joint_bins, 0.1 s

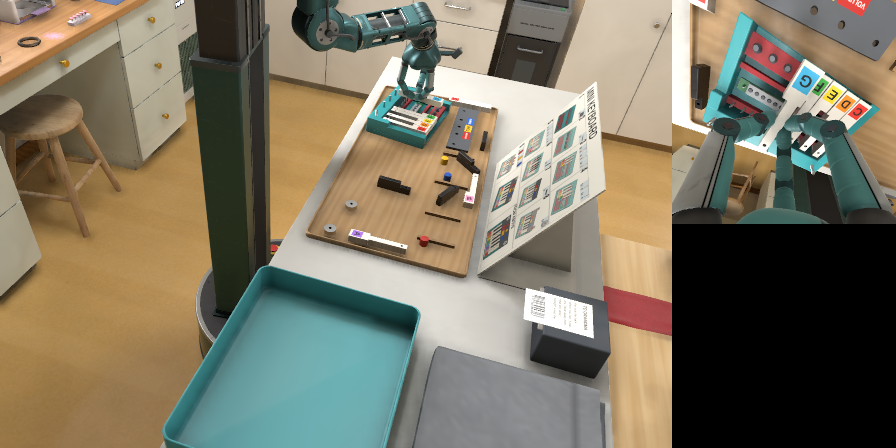R joints -38 -8 100 29 -58 136, 301 238 868, 2 6 -100, -28 -96 -6, 8, tips 0 -19 153, 8 5 149, -8 5 149. Torso joints 827. Base. Camera 278 -1152 1575, -9 75 -65, 98 17 7

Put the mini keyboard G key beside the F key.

129 128 122 130 132 124 0 128 128 128 128 128 128 128 128 128 128 128 128 128
